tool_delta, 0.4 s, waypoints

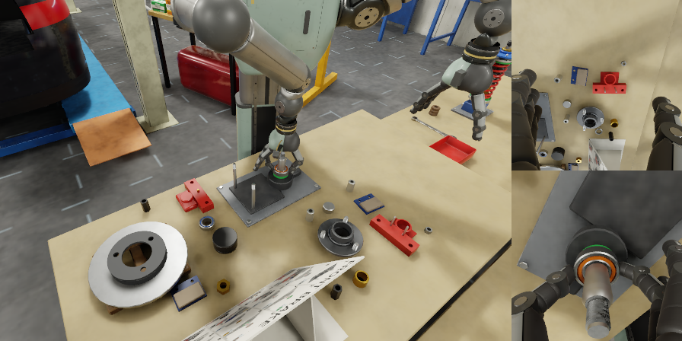R 90 637 719, -2 100 -1, -96 -1 28, 43, tips 0 -31 144, 23 79 145, 0 30 146, -23 79 145. L 472 391 626, 2 100 1, 53 -1 -85, 126, tips 0 76 145, 23 -74 147, 0 -74 147, -23 -74 147. Base. Camera 707, 1 67 74, 100 -1 0

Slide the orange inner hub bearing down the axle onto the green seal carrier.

R500500510501500501486t500528490i500500500m500459482r500500500 L499501500500500500500 B500500500
